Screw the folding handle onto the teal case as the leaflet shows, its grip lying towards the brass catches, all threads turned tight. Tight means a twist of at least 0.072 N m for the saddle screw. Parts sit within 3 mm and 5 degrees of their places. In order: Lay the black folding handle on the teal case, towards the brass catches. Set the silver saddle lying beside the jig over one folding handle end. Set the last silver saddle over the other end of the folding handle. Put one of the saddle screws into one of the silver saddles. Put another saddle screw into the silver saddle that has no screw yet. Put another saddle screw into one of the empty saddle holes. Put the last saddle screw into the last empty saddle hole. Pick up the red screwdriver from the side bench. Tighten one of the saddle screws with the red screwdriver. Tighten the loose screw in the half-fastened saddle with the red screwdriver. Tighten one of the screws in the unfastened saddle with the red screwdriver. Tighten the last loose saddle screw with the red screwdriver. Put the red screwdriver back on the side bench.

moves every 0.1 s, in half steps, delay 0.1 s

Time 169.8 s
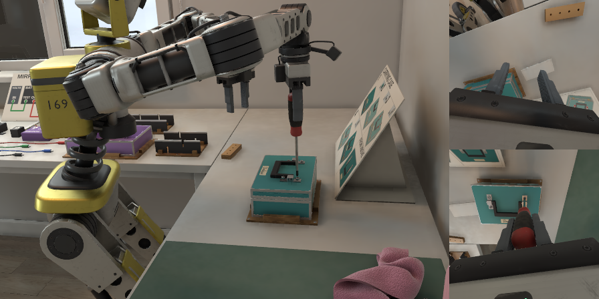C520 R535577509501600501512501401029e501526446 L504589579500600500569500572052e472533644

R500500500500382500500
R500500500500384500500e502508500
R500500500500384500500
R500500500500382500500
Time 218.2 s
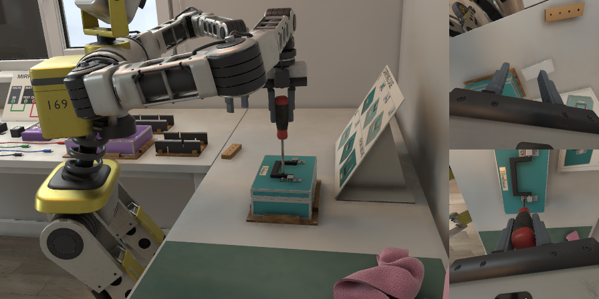C520 R527579511500600501599500483029e502534443 L504589579500600500569500572052e472533644

R500504500502620500500
R498504502502620500500
R500504502500618500500
R500504502500618500500e498486502
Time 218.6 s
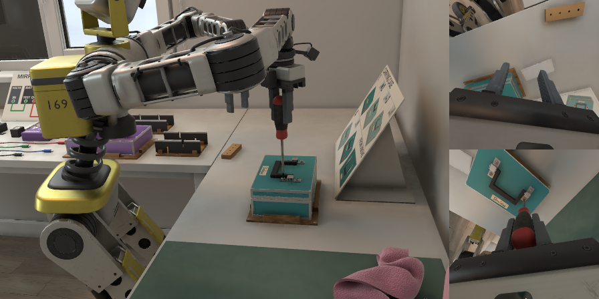C520 R527579511502600501549500413029e501532443 L503589579500600500569500572052e472533644

R500504502502620500500
R500504502502620500500
R500504502500618500500
R500504502500618500500
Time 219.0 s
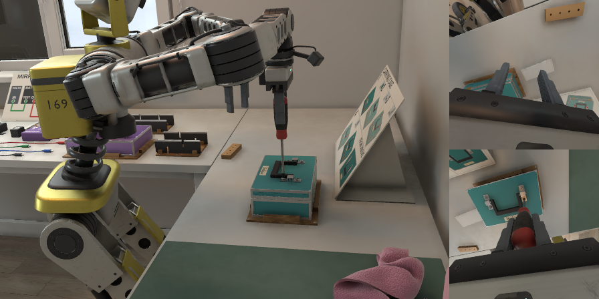C520 R527579511502600499465500407029e501529444 L503589579500600500569500572052e472533644

R500504502502620500500e496482502
R500504500502620500500
R502504500500612500500
R502504502500570500500
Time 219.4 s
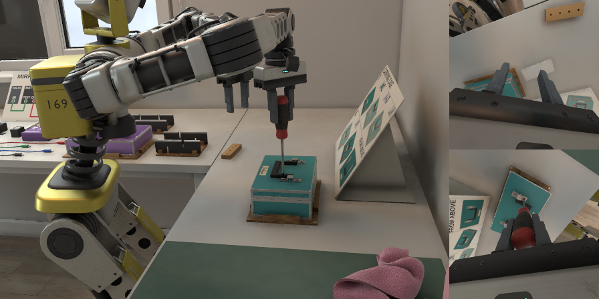C520 R527579511501600499406500467029e500526445 L503589579500600500569500572052e472533644

R500504500500526500500
R500504500
hold
R500504500500492500500
